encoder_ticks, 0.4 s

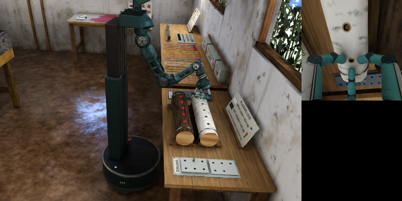R joints -4 23 107 -19 -94 -158, 529 -1 135, 0 0 -100, -90 43 0, 30, tips 0 -24 136, 20 12 136, -20 11 136. Torso joints 692. Base. Camera 475 -1667 1063, -16 84 -51, 98 22 5
1999,2306,3268,1837,982,255,30,0,-24,136,20,12,136,-20,11,136,692,0,0,2048

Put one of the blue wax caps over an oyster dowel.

1923,2325,3296,1802,924,278,30,0,-24,136,21,12,136,-20,11,136,692,0,0,2048
